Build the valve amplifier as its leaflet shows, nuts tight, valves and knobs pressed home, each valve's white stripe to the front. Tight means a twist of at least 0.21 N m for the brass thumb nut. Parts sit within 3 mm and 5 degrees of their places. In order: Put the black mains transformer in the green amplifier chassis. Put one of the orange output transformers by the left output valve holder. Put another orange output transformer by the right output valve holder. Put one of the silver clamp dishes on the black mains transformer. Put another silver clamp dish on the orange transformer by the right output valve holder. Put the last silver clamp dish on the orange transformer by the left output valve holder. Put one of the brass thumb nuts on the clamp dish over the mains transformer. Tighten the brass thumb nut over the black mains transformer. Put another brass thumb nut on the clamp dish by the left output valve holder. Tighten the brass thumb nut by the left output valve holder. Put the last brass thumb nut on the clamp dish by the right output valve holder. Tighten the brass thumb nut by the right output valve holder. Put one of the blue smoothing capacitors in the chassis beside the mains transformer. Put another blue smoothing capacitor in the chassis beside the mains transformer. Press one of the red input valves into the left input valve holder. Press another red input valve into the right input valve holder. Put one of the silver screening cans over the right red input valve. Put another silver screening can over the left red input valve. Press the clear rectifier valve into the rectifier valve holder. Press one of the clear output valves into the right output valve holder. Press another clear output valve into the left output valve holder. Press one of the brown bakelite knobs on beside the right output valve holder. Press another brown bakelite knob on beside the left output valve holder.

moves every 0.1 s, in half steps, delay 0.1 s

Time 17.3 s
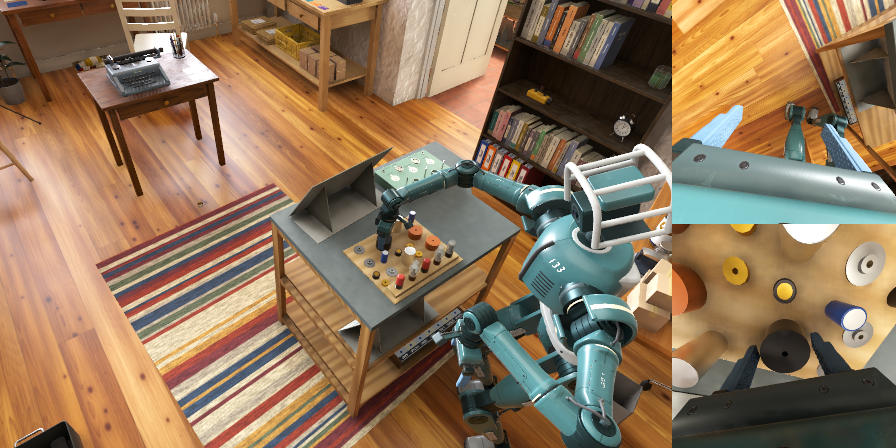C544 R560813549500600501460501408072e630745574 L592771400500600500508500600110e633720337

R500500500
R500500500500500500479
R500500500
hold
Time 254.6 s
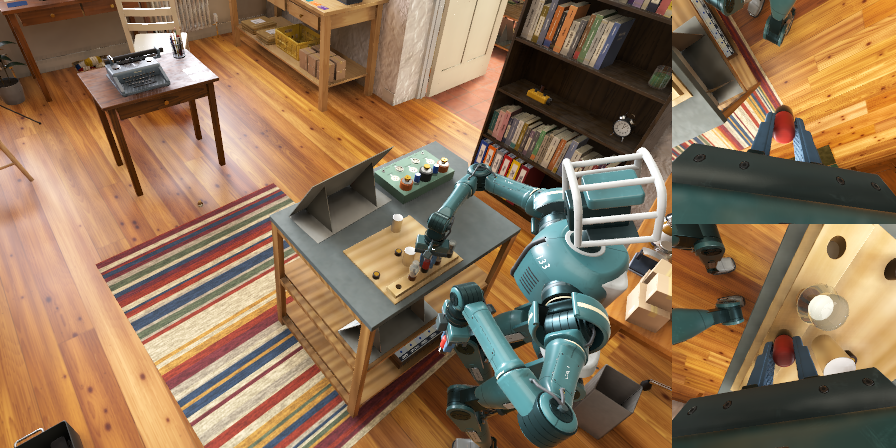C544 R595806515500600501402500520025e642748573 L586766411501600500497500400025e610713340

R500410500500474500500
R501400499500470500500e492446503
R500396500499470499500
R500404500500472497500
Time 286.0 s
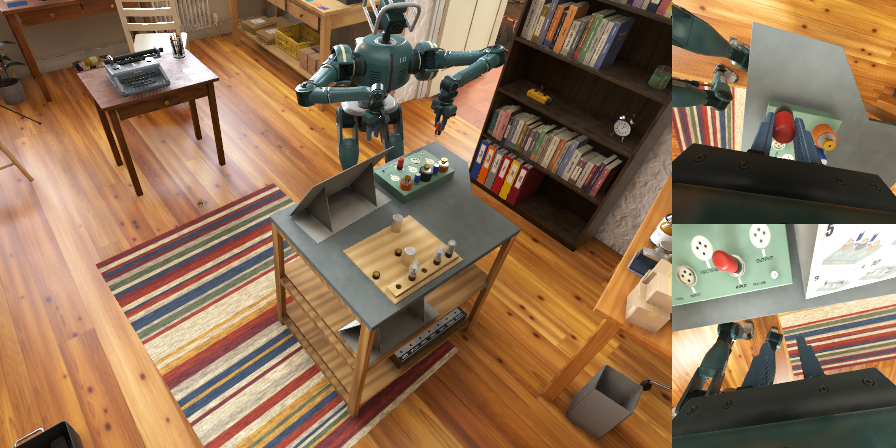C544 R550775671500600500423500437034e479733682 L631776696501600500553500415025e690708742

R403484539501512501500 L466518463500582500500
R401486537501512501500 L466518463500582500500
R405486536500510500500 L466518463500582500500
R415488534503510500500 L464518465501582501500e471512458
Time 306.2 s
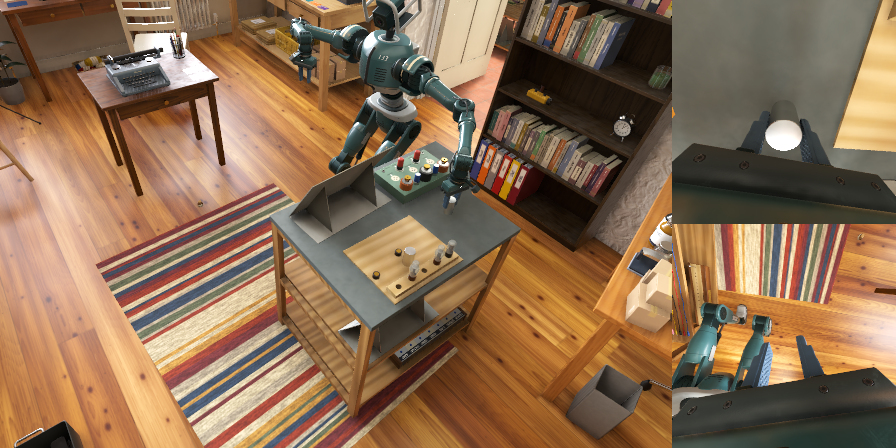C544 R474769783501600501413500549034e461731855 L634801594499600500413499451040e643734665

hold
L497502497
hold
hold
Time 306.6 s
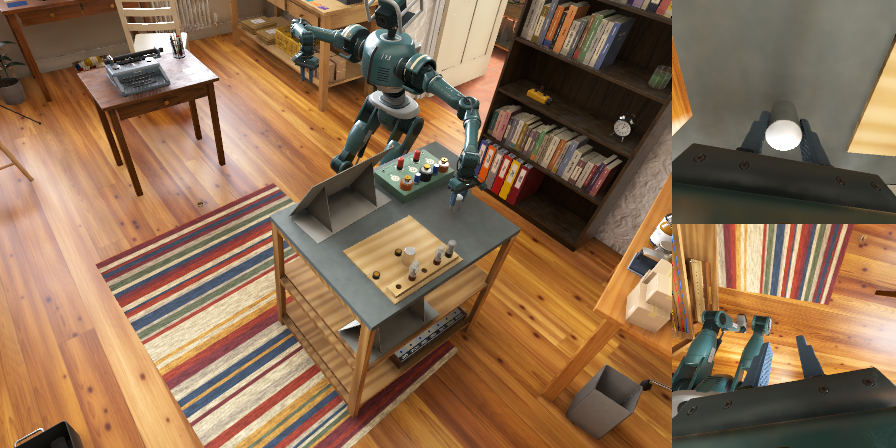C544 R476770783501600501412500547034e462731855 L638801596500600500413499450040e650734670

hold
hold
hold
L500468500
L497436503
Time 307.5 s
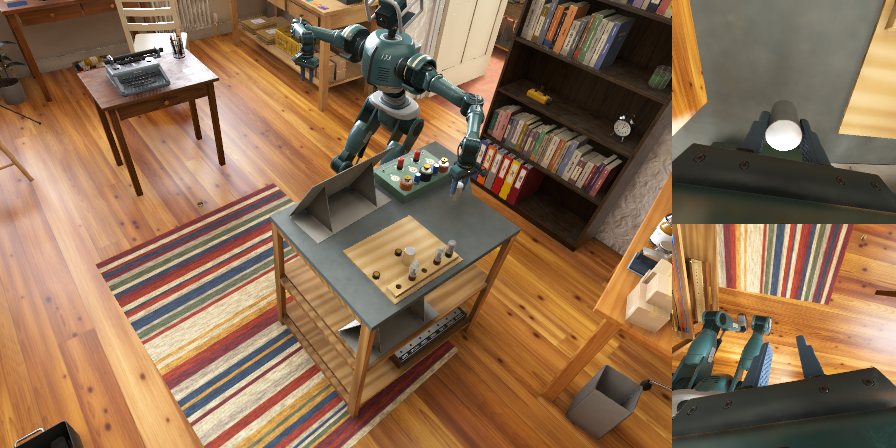C544 R476770783501600501412500547034e462731855 L635785600500600499413499450040e655731673

L429470573
L429474576
L427476577
L426474576
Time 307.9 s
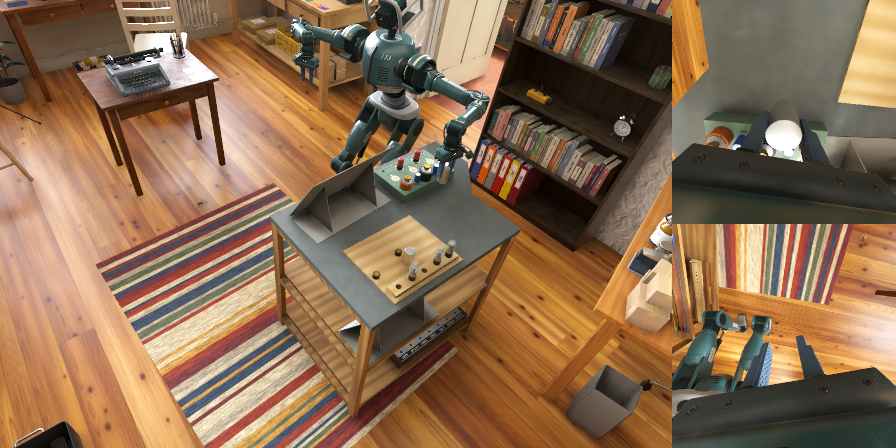C544 R476770783501600501412500547034e462731855 L619776618500600499413499450040e663732679

L426474576
L425476577
L426476579
L426476579
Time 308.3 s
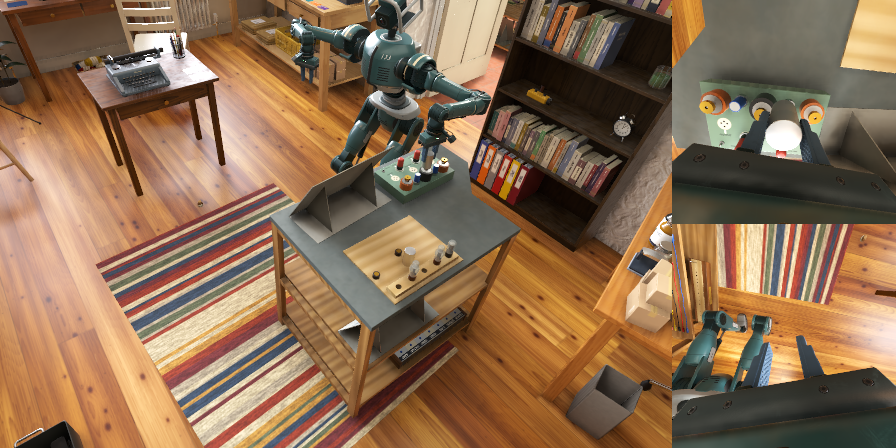C544 R476770783501600501412500547034e462731855 L604770635500600499413500450040e662732679

L425476577
L427484574
L441516562
L456548546
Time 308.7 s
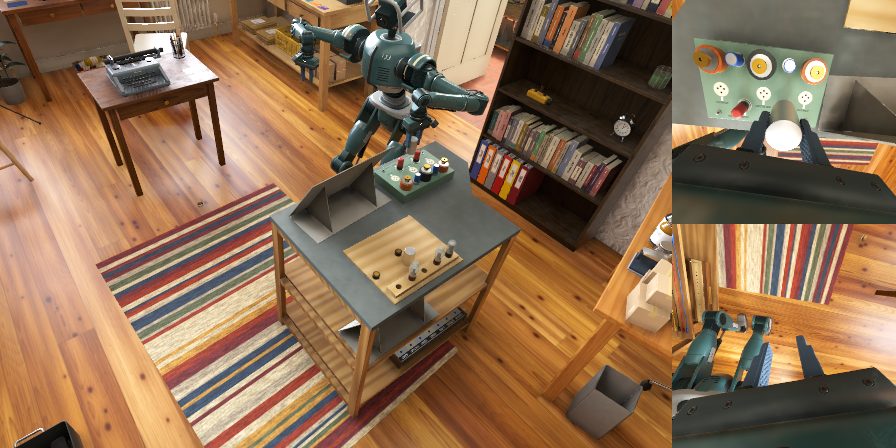C544 R476770783501600501412500547034e462731855 L591766650500600499413500450040e658731676

L474556525501500501500
L491544510
L499524501
hold
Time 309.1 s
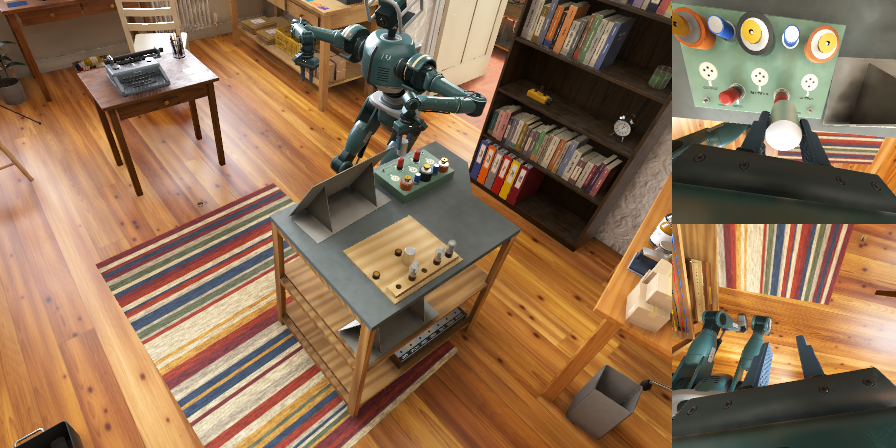C544 R476770783501600501412500547034e462731855 L585777656500600500413500450040e657731675

hold
hold
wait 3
L504514504499500499500
L507526507
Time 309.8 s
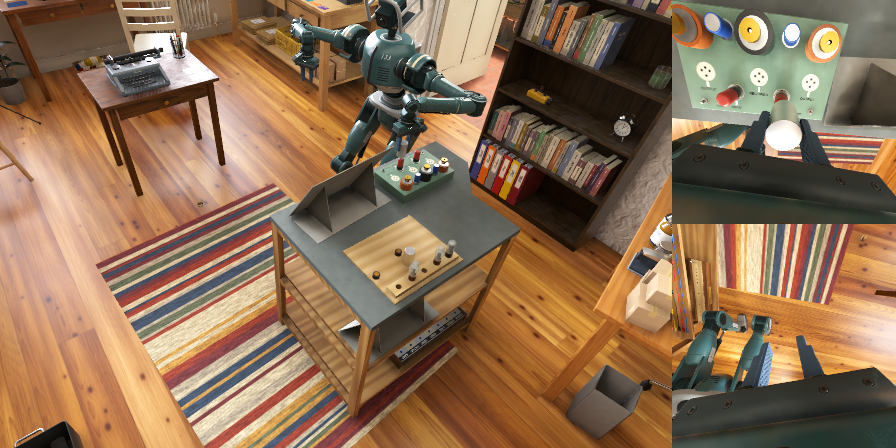C544 R476770783501600501412500547034e462731855 L585778656500600500413500450040e657731675

L507526504497500500500
L503520503
L501524501
L500532500
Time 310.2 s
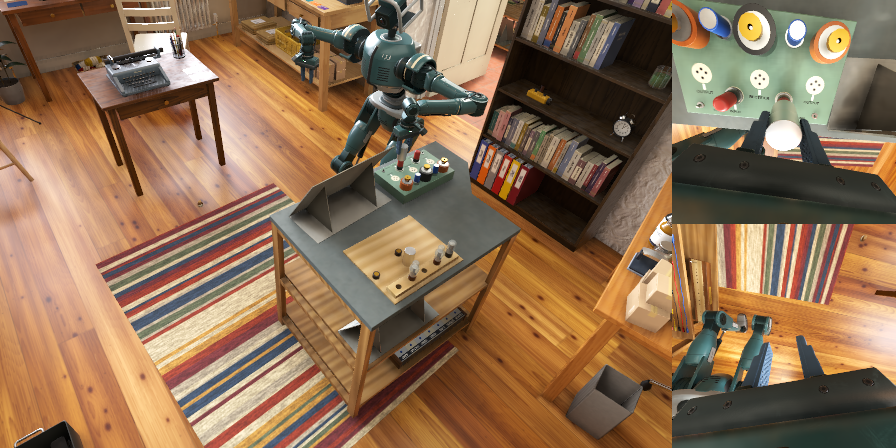C544 R476770783501600501412500547034e462731855 L586783657500600499413499450040e659732676

L500542500
L500548500
L500544500
L500536500
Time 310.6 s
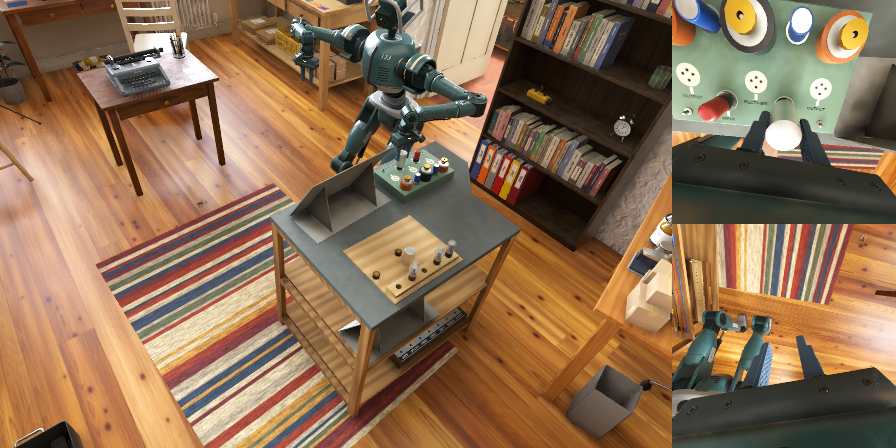C544 R476770783501600501412500547034e462731855 L586792657500600499413500450040e659732676

L500526500
L500516500
L500508500
hold
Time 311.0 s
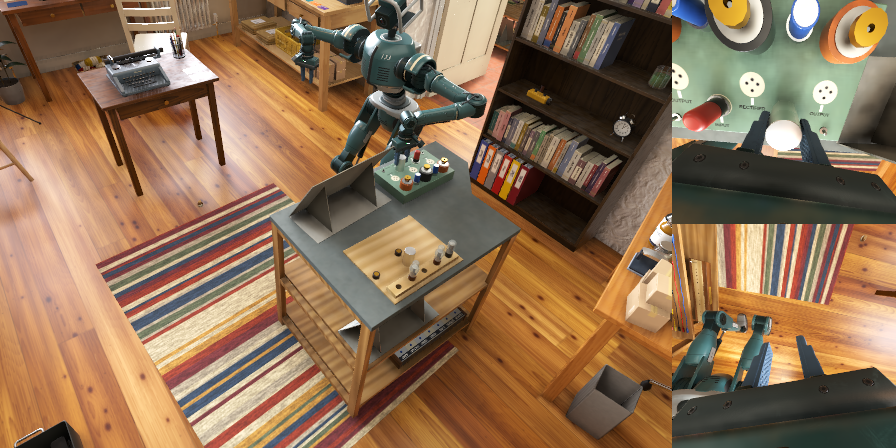C544 R476770783501600501412500547034e462731855 L586797657500600499414499450040e658733676

hold
hold
hold
L500502500500500500510
L500502500500500500508
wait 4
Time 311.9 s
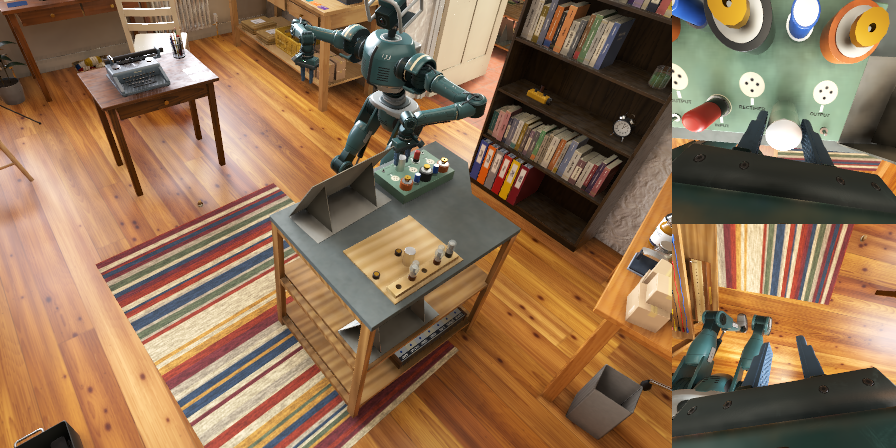C544 R476770783501600501412500547034e462731855 L586797657500600499413499450048e658733676

hold
hold
L500474500
L499444501
L495422506
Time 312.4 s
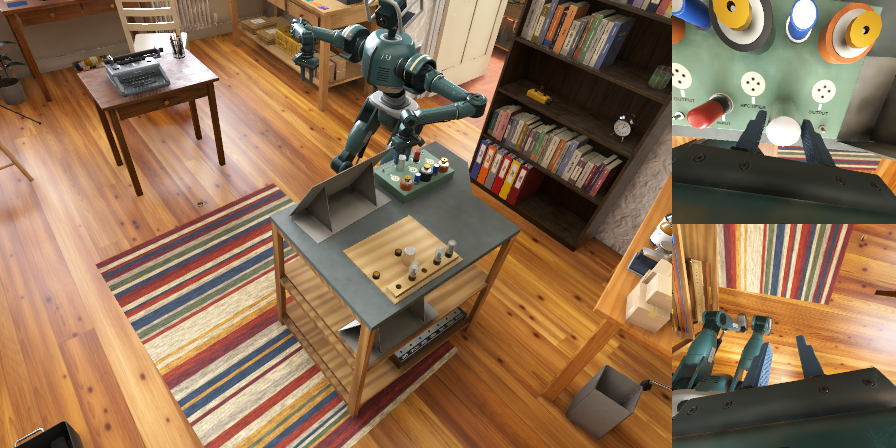C544 R476770783501600501412500547034e462731855 L586791657500600499413499450048e659733676

L489416515
L476424532
L463438553
L454456566
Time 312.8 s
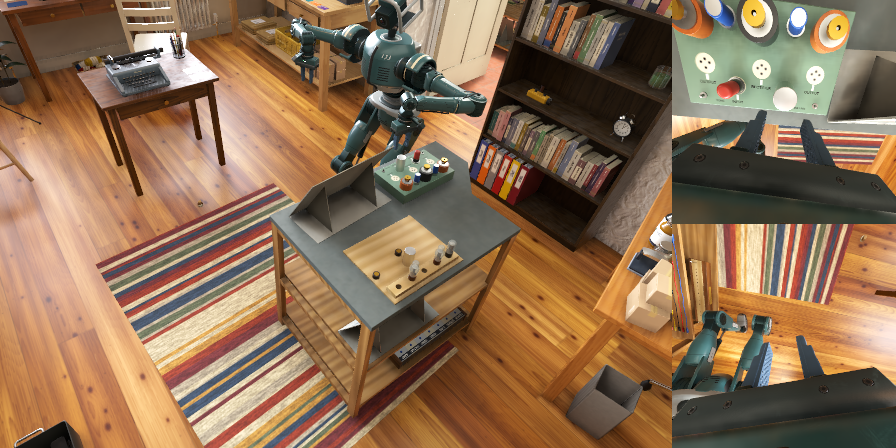C544 R476770783501600501412500547034e462731855 L582777662500600498413499450048e657732675

L448472572503500500500
L450482570e449488470
L456486563e452484473
L467490548
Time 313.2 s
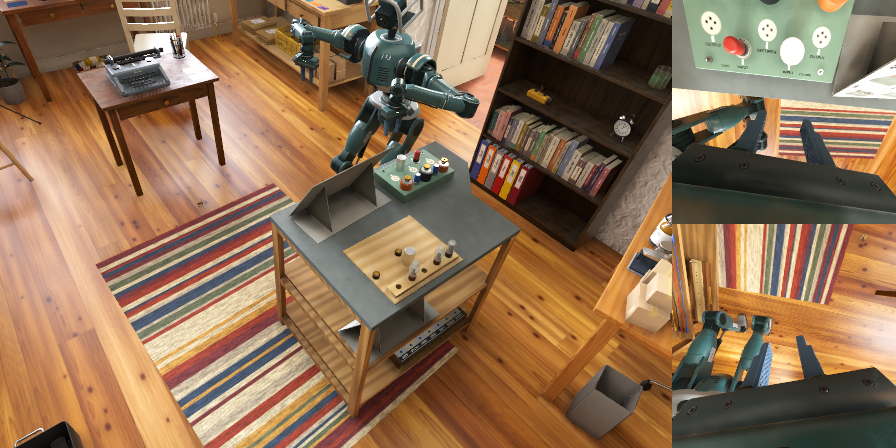C544 R476770783501600501412500547034e462731855 L573771678500600499413500450048e647730668

L477494531
L489496515
hold
L500500500
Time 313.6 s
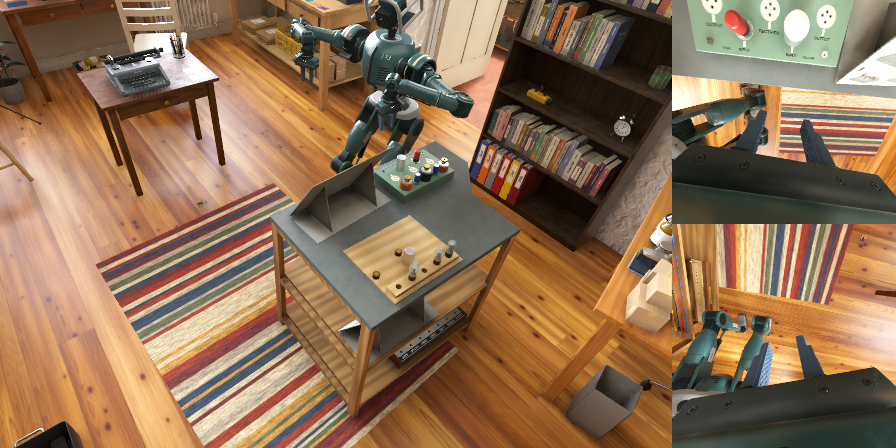C544 R476770783501600501412500547034e462731855 L569769684501600500413500450048e640728665

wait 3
B501500500
B505498501
B509496503
B514494505
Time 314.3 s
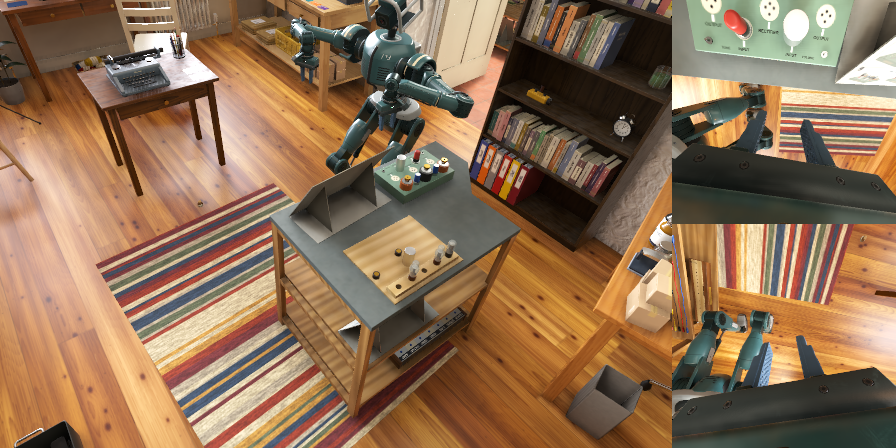C544 R475770782501600501412500547034e462731854 L568769683500600500413500450048e639728665

B518492506
B523489508
B528487509
B532486511
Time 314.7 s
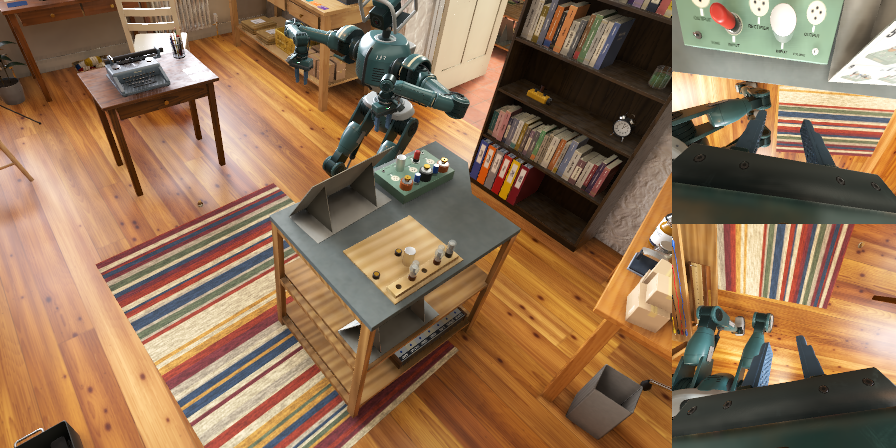C544 R467770778501600501411500546034e452731849 L562769680500600500414500448048e634728663

B536484512
B540482513
B543481515
B547480516
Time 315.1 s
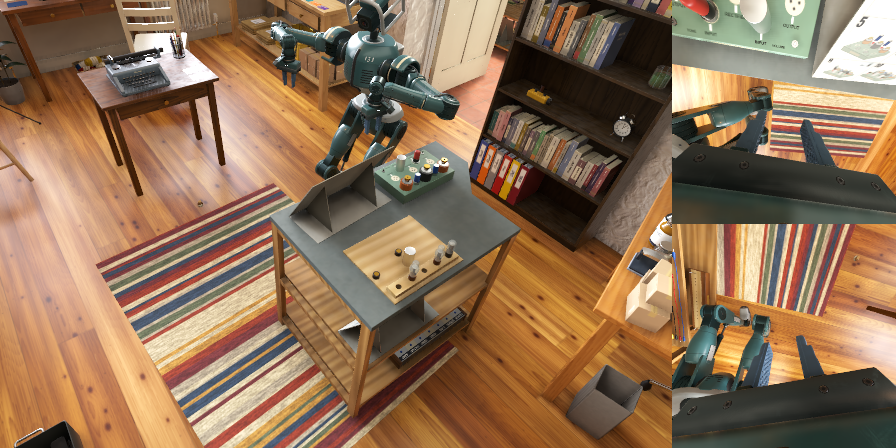C544 R452770768501600501409500542034e434731839 L550769674500600500416500445048e622728660

B550478517
B554476518
B556475519
B559474520
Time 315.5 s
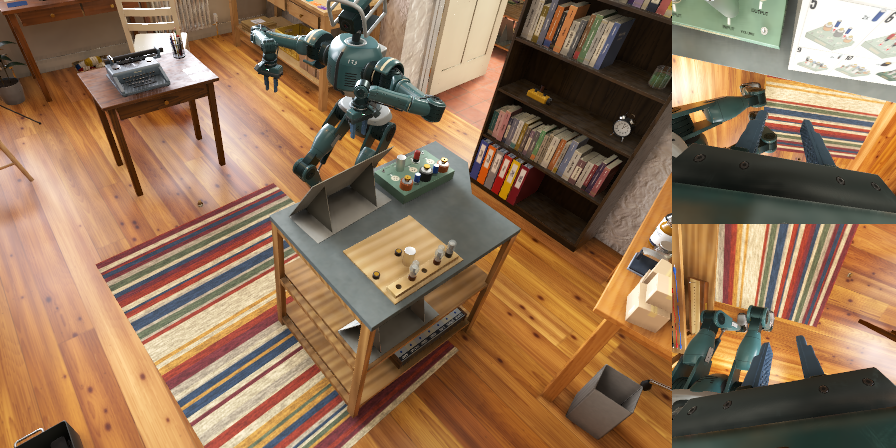C544 R427770751501600501407500537034e402731819 L531769664500600500420500440048e602728652

B561474521
B563473521
B565472521
B566471522
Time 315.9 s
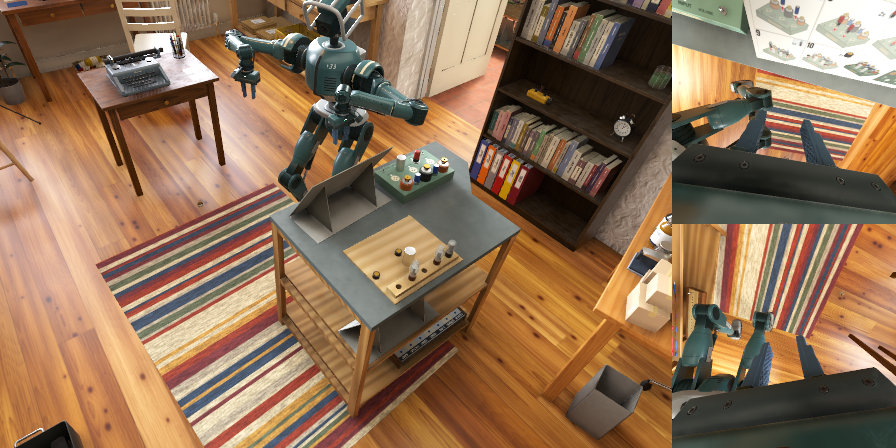C544 R402770731501600501405500531034e373731797 L511769650500600500424500436048e582728643

B567471523
B568470523
B569470523
B568471523
